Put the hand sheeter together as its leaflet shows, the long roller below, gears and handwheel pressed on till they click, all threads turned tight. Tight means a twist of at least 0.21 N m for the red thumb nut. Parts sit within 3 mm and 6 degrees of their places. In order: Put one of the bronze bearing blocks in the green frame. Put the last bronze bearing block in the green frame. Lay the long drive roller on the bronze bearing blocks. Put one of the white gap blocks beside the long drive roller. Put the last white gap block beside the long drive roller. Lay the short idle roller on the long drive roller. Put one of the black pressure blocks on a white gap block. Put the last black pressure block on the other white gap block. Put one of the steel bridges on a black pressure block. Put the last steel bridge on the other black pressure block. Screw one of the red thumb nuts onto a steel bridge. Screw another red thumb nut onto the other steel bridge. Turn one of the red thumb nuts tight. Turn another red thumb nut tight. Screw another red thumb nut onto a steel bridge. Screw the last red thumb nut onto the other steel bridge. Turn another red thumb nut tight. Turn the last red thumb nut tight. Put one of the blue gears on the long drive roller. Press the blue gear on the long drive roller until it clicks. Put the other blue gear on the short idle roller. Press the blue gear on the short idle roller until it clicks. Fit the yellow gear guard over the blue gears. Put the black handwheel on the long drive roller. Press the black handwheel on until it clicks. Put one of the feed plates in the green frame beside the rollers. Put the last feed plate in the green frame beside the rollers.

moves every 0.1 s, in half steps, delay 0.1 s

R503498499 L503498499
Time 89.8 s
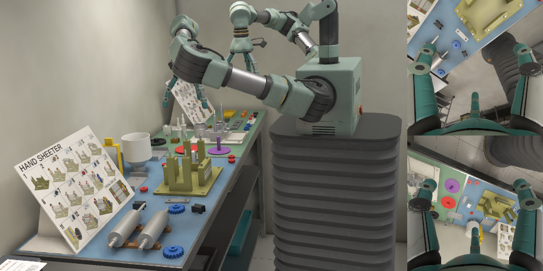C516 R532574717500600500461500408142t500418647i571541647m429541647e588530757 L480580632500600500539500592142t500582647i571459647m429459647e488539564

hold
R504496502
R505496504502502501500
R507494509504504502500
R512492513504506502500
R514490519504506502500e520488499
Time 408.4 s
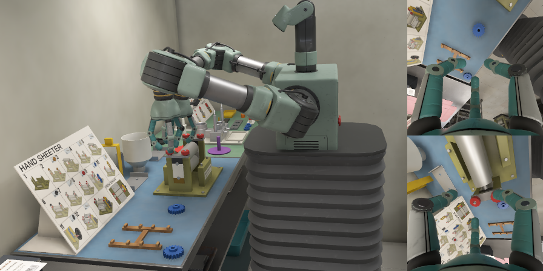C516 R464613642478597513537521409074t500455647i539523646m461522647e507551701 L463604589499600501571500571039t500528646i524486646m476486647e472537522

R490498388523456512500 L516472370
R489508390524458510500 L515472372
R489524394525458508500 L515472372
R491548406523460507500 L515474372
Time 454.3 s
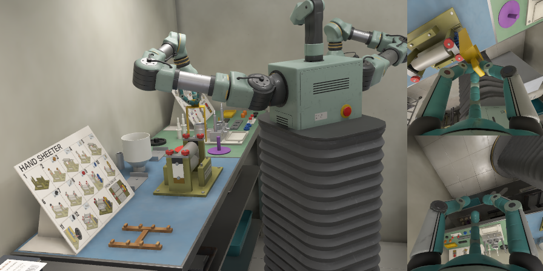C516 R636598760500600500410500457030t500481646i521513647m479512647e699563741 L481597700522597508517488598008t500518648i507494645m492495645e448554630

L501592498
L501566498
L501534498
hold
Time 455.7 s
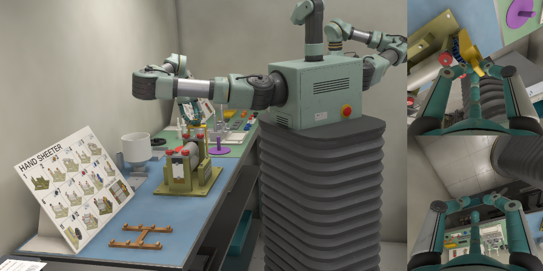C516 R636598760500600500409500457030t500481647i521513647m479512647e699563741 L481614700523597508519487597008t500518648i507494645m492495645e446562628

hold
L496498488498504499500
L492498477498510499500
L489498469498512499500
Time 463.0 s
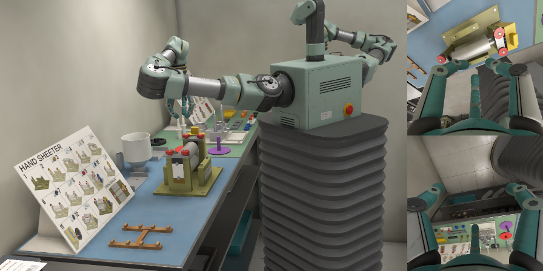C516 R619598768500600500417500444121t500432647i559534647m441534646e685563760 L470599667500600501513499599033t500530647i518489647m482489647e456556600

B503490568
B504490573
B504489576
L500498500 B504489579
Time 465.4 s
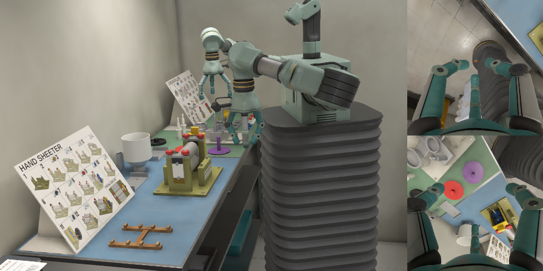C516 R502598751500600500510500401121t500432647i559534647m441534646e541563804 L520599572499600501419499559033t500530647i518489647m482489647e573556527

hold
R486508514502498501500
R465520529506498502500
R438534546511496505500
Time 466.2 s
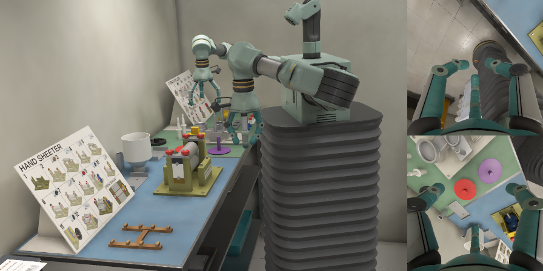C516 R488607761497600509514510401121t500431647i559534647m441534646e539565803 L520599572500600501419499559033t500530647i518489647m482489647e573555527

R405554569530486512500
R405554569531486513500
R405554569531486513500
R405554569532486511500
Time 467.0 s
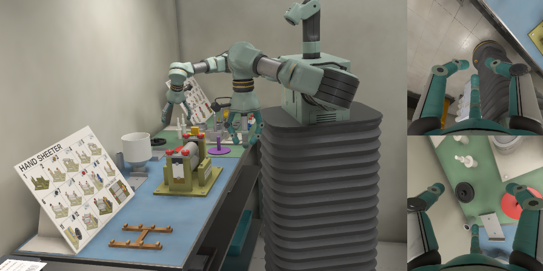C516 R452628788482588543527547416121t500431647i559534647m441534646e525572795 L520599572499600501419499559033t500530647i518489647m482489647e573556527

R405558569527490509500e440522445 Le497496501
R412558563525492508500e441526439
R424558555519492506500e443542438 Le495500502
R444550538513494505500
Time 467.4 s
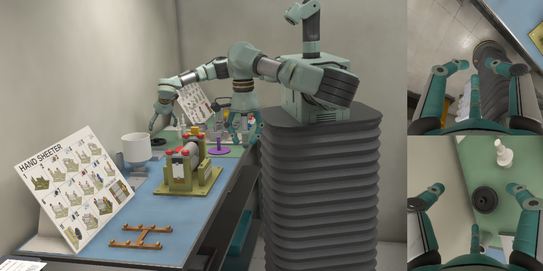C516 R434639802476579557530562427121t500431647i559534647m441534646e515576786 L520599572500600501419499559033t500530647i518489647m482489647e573555527

R467544523507496503500
R485524509
hold
R503500499501500503500
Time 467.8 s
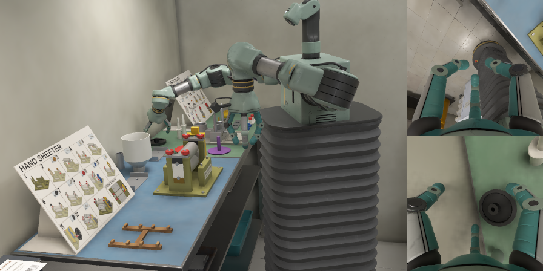C516 R425647808474575561531566432121t500431647i559534647m441534646e509583779 L520599572500600501419499559033t500530647i518489647m482489647e573556527

hold
hold
R501510498
R502522496
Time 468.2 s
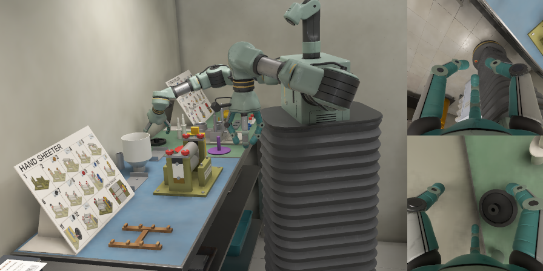C516 R425647808473574561530567432121t500431647i559534647m441534646e509583779 L520599572499600501419499559033t500530647i518489647m482489647e573555527

R504534495
R503536497
R503532499
R503524499
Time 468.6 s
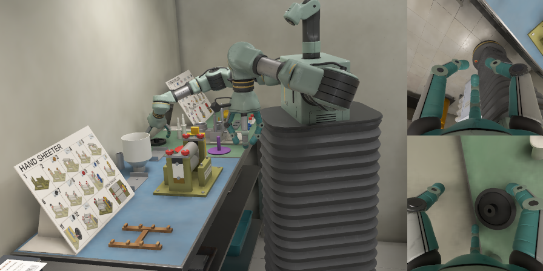C516 R425653807473574561530567432121t500431647i559534647m441534646e508587778 L520599572500600501419499559033t500530647i518489647m482489647e573555527

hold
hold
R504500502
hold
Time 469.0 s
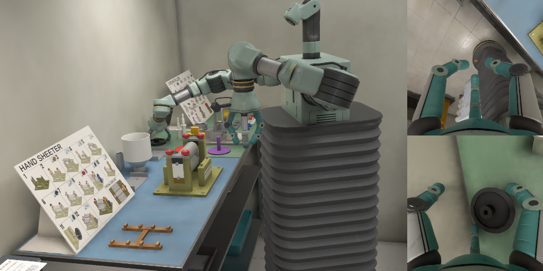C516 R425657807473574561530567432121t500431647i559534647m440534646e508589777 L520599571499600501419499559033t500530647i518489647m482489647e573555527

hold
Rt500523501i484491501m517491501
Rt500530501i481490501m519490501
R502498501t500526500
Rt500515498i488496501m512496501
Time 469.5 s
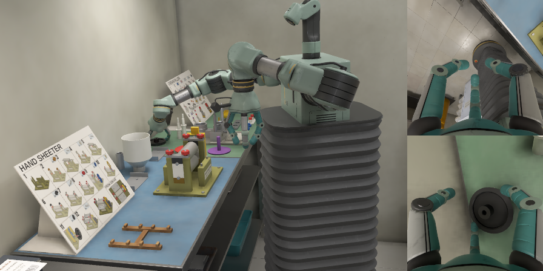C516 R425657807473574561530567432093t500455648i552528647m448528647e508589777 L520599572500600501419499559033t500530647i518489647m482489647e573555527

Ri489498500
Rt500502499m512499500
hold
hold
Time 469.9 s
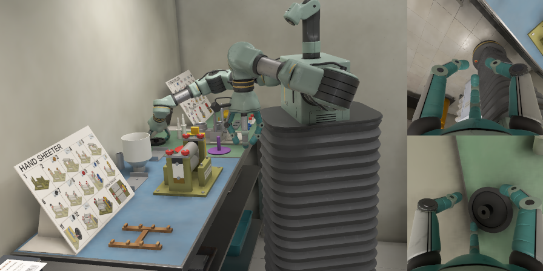C516 R425657807473574561530567432086t500465646i552527647m448527648e508589777 L520599572500600501419499559033t500530647i518489647m482489647e573555527

Rm511498500
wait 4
R502494496
hold
hold
hold
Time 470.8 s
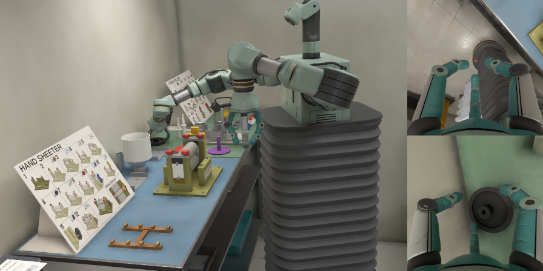C516 R425657807473574561530567432087t500464646i553527647m448527647e508589777 L520599572500600501419499559033t500530647i518489647m482489647e573555527

R504472500e496480500
R506444496497500501500e503456510
R514414486488502504500
R523400470476504505500
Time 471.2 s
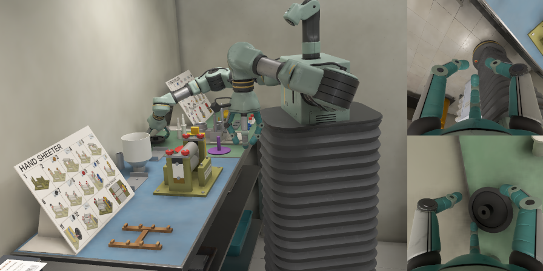C516 R425653807473574561530567432087t500464646i553527647m448527647e508585778 L520599572500600501419499559033t500530647i518489647m482489647e573556527

R541412448467506508500
R554434427459506509500
R563466413455508510500
R565488410451510508500
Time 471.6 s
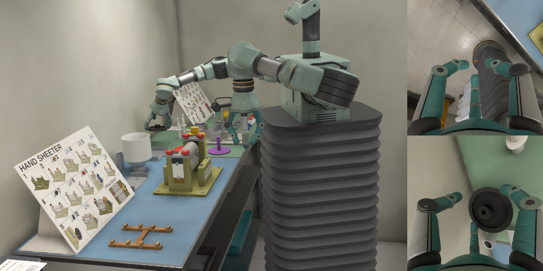C516 R431637797470583547525554420087t500464646i553527647m448527647e516574788 L520599572500600501419499559033t500530647i518489647m482489647e573555527

R565504410448512507500
R564510412446512506500
R564512412445512503500
R563514413444512501500
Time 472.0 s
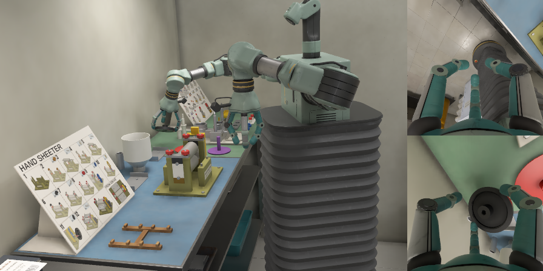C516 R443637780468592521516528405087t500464646i553527647m448527647e526575796 L520599572500600501419499559033t500530647i518489647m482489647e573555527

R561514415442512498500
R561514415443514496500
R561514415444514494500
R561514415443512492500
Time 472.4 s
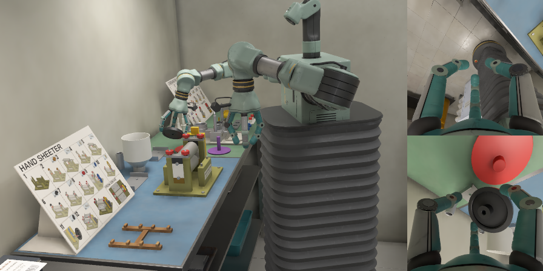C516 R454640763468594491508493401087t500464646i553527647m448527647e535579802 L520599572500600501419499559033t500530647i518489647m482489647e573555527

R561514415444512490500
R561516413444510488500
R563516409447510487500
R564518407448510485500
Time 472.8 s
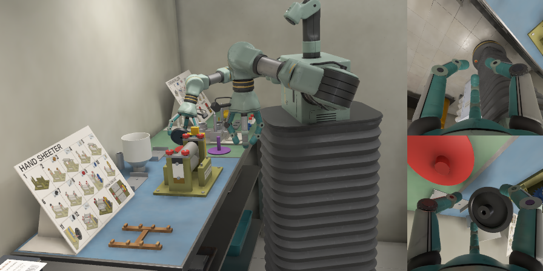C516 R465643747471588461499459409087t500464646i552527647m448527647e542583805 L520599572500600501419499559033t500530647i518489647m482489647e573555527

R564518405450508484500
R564520405455506484500
R561524408461504484500
R558528416467504486500
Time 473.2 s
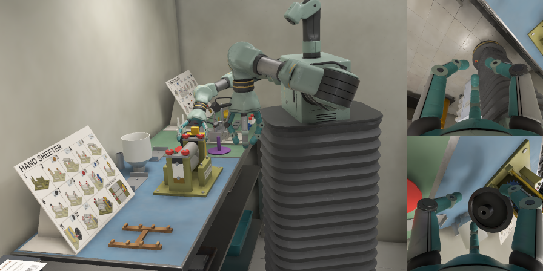C516 R476646728476574437490434426086t500464646i552527647m448527647e546587806 L520599572500600501419499559033t500530647i518489647m482489647e573555527

R545532438478502491500
R529532460487502495500
R514522482493500497500e490512494
hold
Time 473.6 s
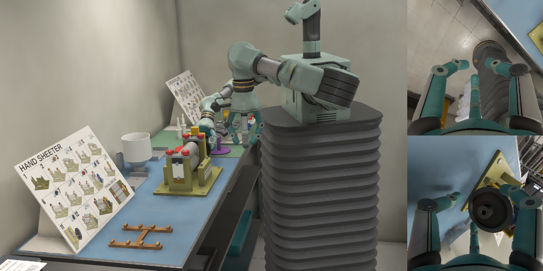C516 R485652716480565427483424437086t500464646i552527647m448527647e546592805 L520599571500600501419499559033t500530647i518489647m482489647e573555527

hold
hold
hold
hold
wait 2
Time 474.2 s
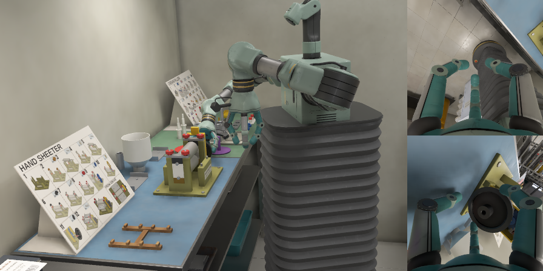C516 R485653715480564426483423438086t500464646i552527647m448527647e545593805 L520599572500600501419499559033t500530647i518489647m482489647e573555527

hold
hold
R502498501
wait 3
R501498498499500502500
R500500496
R497500490497500501500
R498500488
R498498488
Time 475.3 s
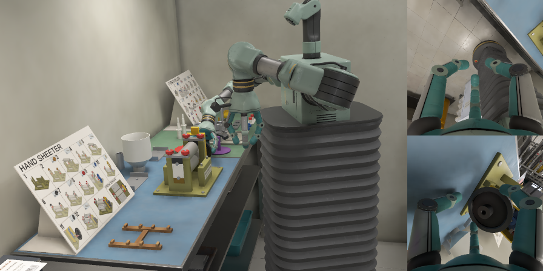C516 R485654714480563425484423439086t500464646i552527647m448527647e544593805 L520599572500600501419499559033t500530647i518489647m482489647e573555527

R498498488
R499498487
R499498487
R499498487499498502500
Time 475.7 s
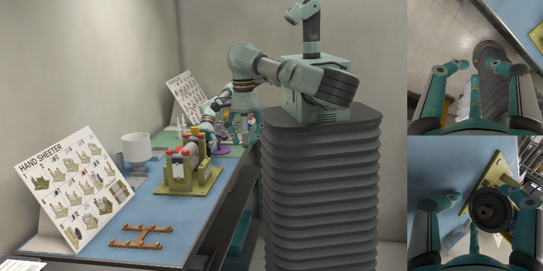C516 R484654712480563425483422439086t500464646i552527647m448527647e543594804 L520599572500600501419499559033t500530647i518489647m482489647e573555527

R499496487
R499498487
R501498487
R500498489
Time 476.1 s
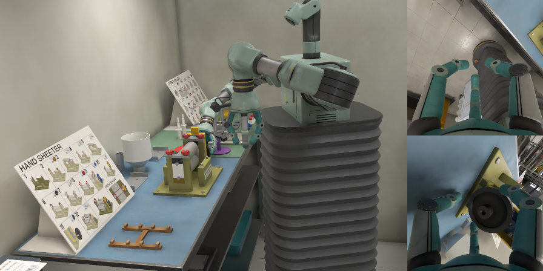C516 R483654709480562424484422440086t500464646i552527647m448527647e541595803 L520599572500600501419499559033t500530647i518489647m482489647e573555527

hold
hold
hold
hold
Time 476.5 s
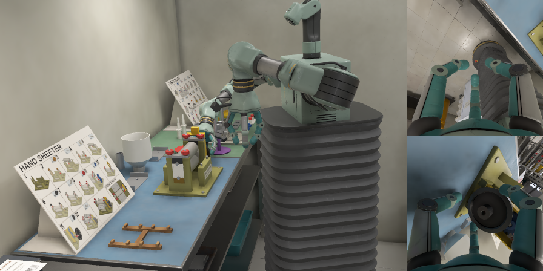C516 R483654708480562424484422440086t500464646i552527647m447526647e540595802 L520599572499600501419499559033t500530647i518489647m482489647e573555527

Rt500509500i510506500m490506500
Ri512507499m488507499
Ri514508498m486508498
Rt500503500i504503499m495504499
Ri497500500m503501500
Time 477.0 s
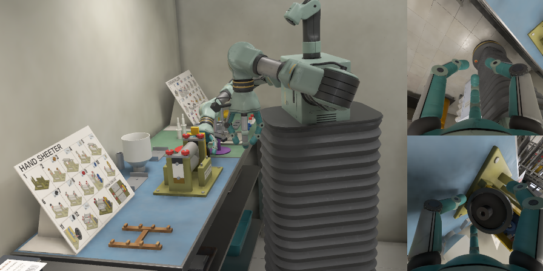C516 R483654708480562424485422440099t500473646i564534646m435533646e540596802 L520599571500600501419499559033t500530647i518489647m482489647e573555527

Rm506500500
Ri496500500m505499500
Rm503500500
hold
Ri499500500
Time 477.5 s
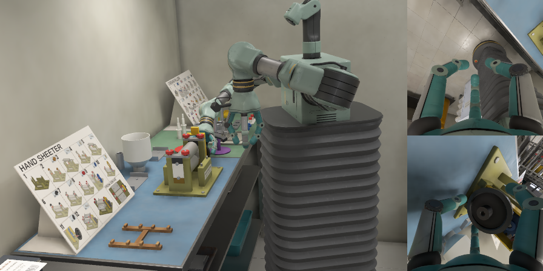C516 R483654708480562424485422440092t500473647i558534646m441534646e540596802 L520599571500600501419499559033t500530647i518489647m482489647e573555527

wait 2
R504494510504502500500
R507492520507502499500
R509490525510502497500
R511492522508500497500
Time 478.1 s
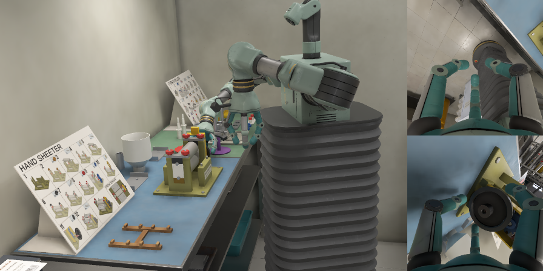C516 R484653710480565426484424438092t500473647i558534646m441534646e541594803 L520599571500600501419499559033t500530647i518489647m482489647e573555527

R507492514505500498500
hold
hold
hold
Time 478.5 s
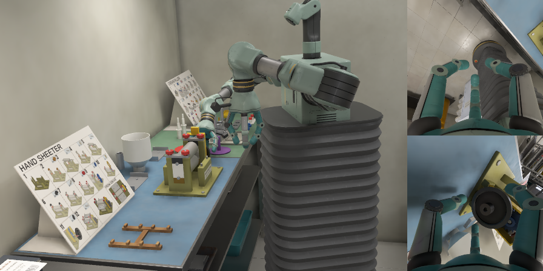C516 R485652713481567428482426435092t500473647i558534646m441534646e542592804 L520599572500600501419499559033t500530647i518489647m482489647e573555527

Ri485491501m515491501
hold
Ri487492500m513492500
Rm506497499
hold
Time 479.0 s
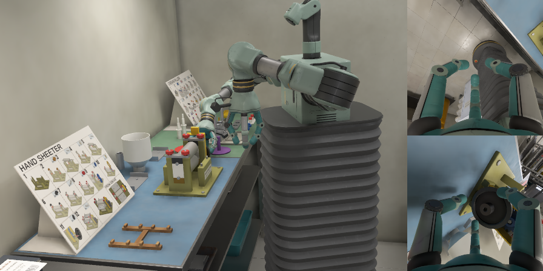C516 R485652713481567428482426435071t500473647i545526647m455526647e542592804 L520599572500600501419499559033t500530647i518489647m482489647e573555527

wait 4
R501498498
R500498494
R497498490
R498498488
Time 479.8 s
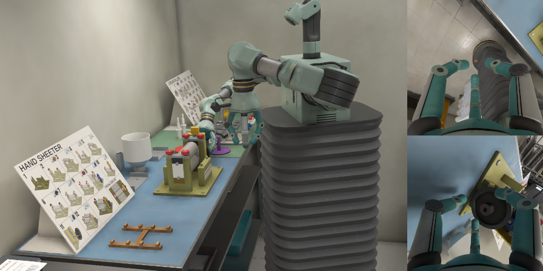C516 R484652712481567428482426435067t500473647i543524647m458525646e542593804 L520599572500600501419499559033t500530647i518489647m482489647e573555527

R498498488
R498498488i499501500
R499498487i499503500m500501501
R498500484i499505500m500502502
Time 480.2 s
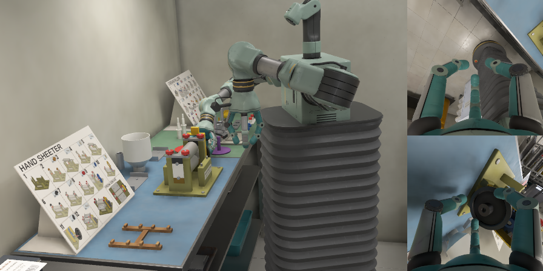C516 R484652711481567428482426435066t500473647i543522646m458523646e541593803 L520599572499600501419499559033t500530647i518489647m482489647e573555527

R497500481i498508500m499504502
R496500479i498510501m498507502
R493500474i498513502m496510501
R492500471
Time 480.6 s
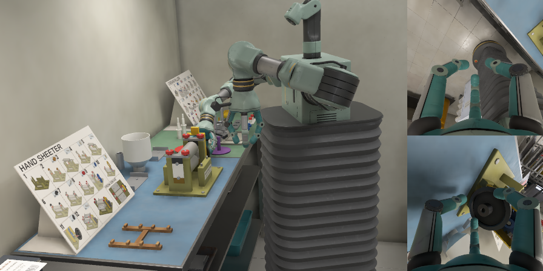C516 R484652710481567428482426436064t500473647i542522645m459521647e540594803 L520598572499600500419499559033t500530647i518489647m482489647e573555527

R500498496
Ri501506502m497505499
Ri502507501m497506498
Ri503507500m495505497
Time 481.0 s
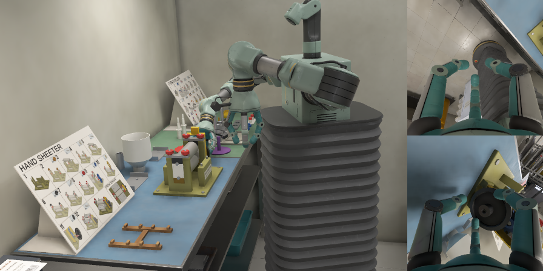C516 R484653711481567428483426436065t500473647i541524647m459524647e540594803 L520599572500600500419499559033t500530647i518489647m482489647e573556527

Ri503510500m494506498
Ri504513500m492507499
R497496503i503505500m496503500
R491492522i500499500m501499501
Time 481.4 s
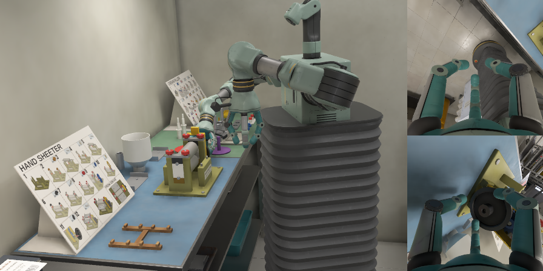C516 R484653711481567428483426435066t500473647i542523646m458525644e540594803 L520598572500600500419499559033t500530647i518489647m482489647e573555527

R480488544502506494500t500498500i501499500m501499501
R468488558508518480500t500490500i503500500m498500501
R454488559514530467500t500477500i509506500m491505501
R448488554519540458500i506505500m493504501
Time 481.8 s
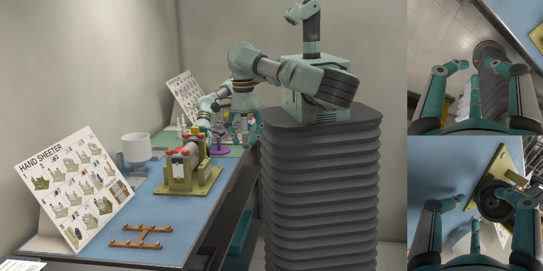C516 R480652717482569430477428435070t500470647i544523646m457525645e542592804 L520599571500600501419499559033t500530647i518489647m482489647e573555527

R446490547520546456500i502503500m497501501
R449490542522550457500i497499500m502498500
R450492538524554458500i495498500m505497500
R453492537527556459500i495497500m506497500
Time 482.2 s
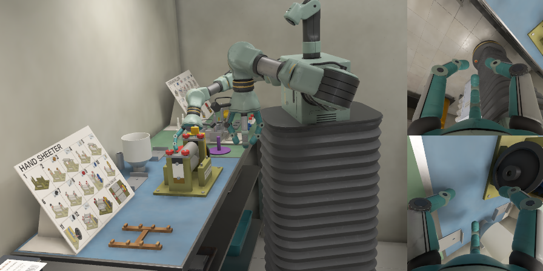C516 R470650727485581444441447439092t500451647i548528647m451528647e535589801 L520599572500600501419499559033t500530647i518489647m482489647e573555527

R459492531524552467500m504498500
R469494524518540477500
R478496517513528484500
R483496515512522487500
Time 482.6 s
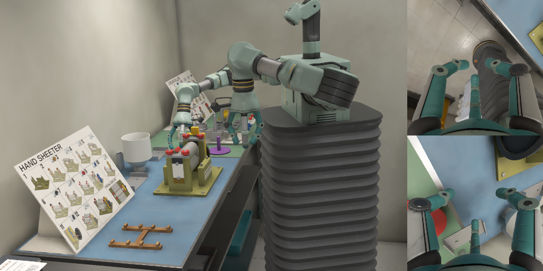C516 R462650733489591461415471457085t500450647i544525647m456525646e527586796 L520599571500600501419499559033t500530647i518489647m482489647e573555527

R485494511511520489500e474508479
R482496512511522489500e481542477
R479496515513528488500e481572468
R475498520516534487500e478582459
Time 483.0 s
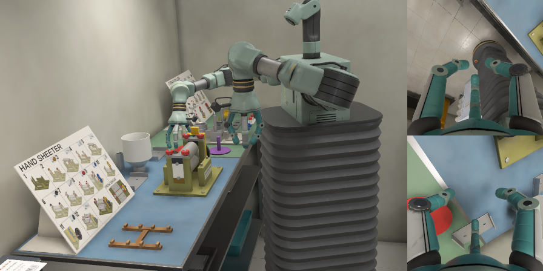C516 R459649736491595469407481468084t500450647i544525647m456525646e523588793 L520599572499600501419499559033t500530647i518489647m482489647e573555527

R471498523517538485500e470568451
R465498527519544484500e462554444
R456498534524552484500e452540433
R451500536527554487500e449526430
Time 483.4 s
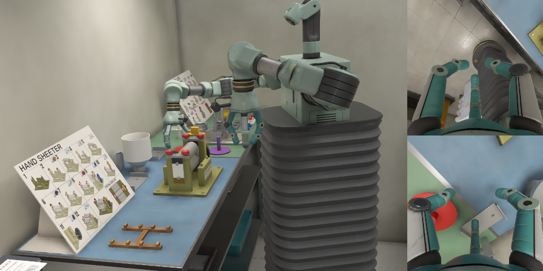C516 R453650741494598480401492489084t500450647i544525647m456525646e518601785 L520599572500600501419499559033t500530647i518489647m482489647e573555527

R448506537526550489500e450510432
R457512532520538493500e461508443
R469518524515526495500
R483516515
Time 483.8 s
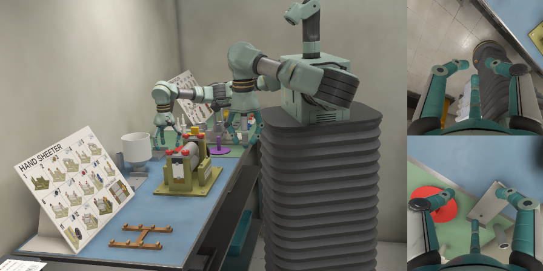C516 R444651748499600496402500520084t500450647i544525647m456525646e510604774 L520599571500600501419499559033t500530647i518489647m482489647e573555527

hold
hold
hold
hold
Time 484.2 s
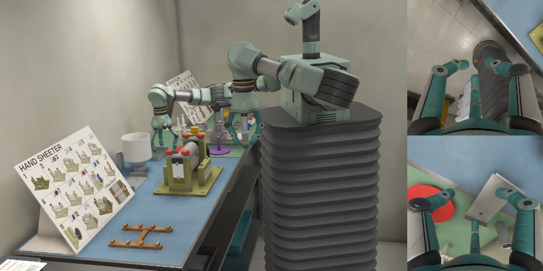C516 R441654750500600500403500526084t500450647i544525647m456525646e508605771 L520599571500600501419499559033t500530647i518489647m482489647e573555527

hold
R504498502
R505498504
hold
hold
